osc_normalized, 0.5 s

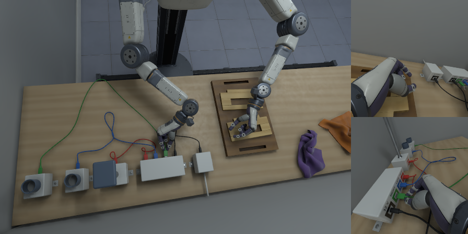R 714 -148 32, 77 -8 -64, -12 -99 -1, 0, tips 14 38 124, 16 53 126, 7 45 63, -10 43 57, -22 42 52. L 686 171 86, 31 -77 -56, -95 -24 -19, 12, tips 15 -27 124, 16 -66 125, 6 -44 74, -10 -40 66, -21 -39 60. Base. Camera 826 -227 907, -27 16 -95, 14 98 13

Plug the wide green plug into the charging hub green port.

[0.072, 0.026, 0.001, -0.001, 0.004, 0.013, 1.00, 0.000, 0.000, 0.000, 0.000, 0.000, 0.000, 0.000, 0.000, 0.000, 0.000, 0.000, 0.000, 0.000, 0.000, 0.000, 0.000, 0.000, 0.000, 0.000, 0.000, 0.000, 0.74, 0.000, 0.000, 0.000, 0.000, 0.000, 0.000, 0.000, 0.000, 0.000, 0.000, 0.000, 0.000, 0.000, 0.000, 0.000, 0.000, 0.000, 0.000]
